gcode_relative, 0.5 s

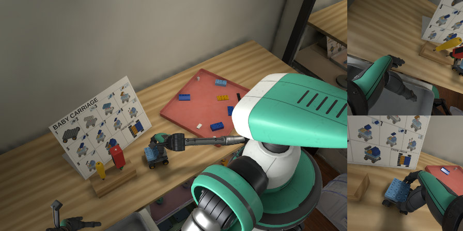R 472 64 69, 13 25 -96, 90 -43 1, 61, tips 16 10 124, 24 85 125, 7 85 125, -11 43 56, -22 41 51. L 382 479 150, -20 -74 -64, -77 -29 57, 96, tips 15 12 123, 21 -106 124, 4 -106 125, -13 -107 122, -28 -104 102. Base. Camera -112 535 1225, 45 -45 -77, -71 -70 0

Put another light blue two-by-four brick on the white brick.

T1 G91 G1 X1.1 Y-4.9 Z13.3 A-0.2 B-0.2 C0.2 S84.6
T1 M100 (thumb) -0.8 -13.5 -0.6
T1 M100 (index) 0.2 12.7 0.0
T1 M100 (middle) 0.2 12.9 0.2
T1 M100 (ring) 0.2 -1.9 4.2
T1 M100 (little) -0.4 -1.0 3.1
